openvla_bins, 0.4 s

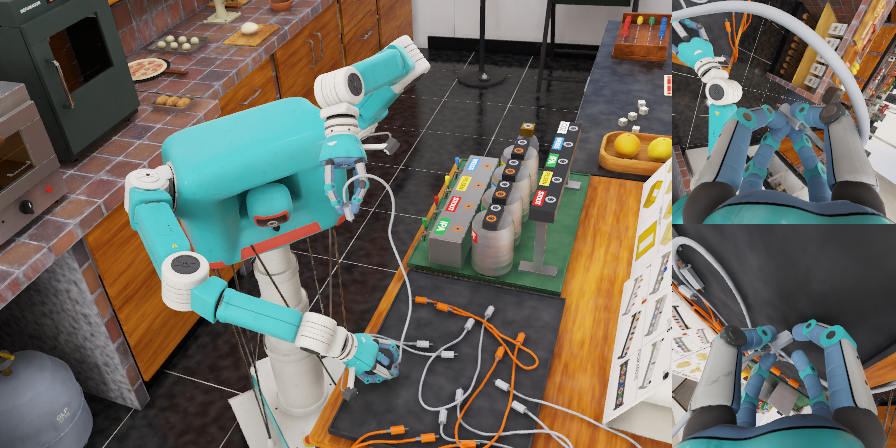R 113 302 1429, 71 42 56, -40 -42 82, 25, tips 0 -19 123, 20 0 123, 0 20 123, -20 0 123. L 18 -28 1180, 6 99 -12, 74 -12 -67, 5, tips 0 17 123, 6 0 117, 0 -1 117, -10 0 122. Base. Camera 1138, -11 -80 -59

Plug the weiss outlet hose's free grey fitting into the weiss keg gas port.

129 128 128 128 128 128 0 128 147 111 101 128 102 128 101 102 155 128 101 128 128 128 128 128 128 0 128 128 128 128 128 128 128 128 128 128 128 128 128 128 128
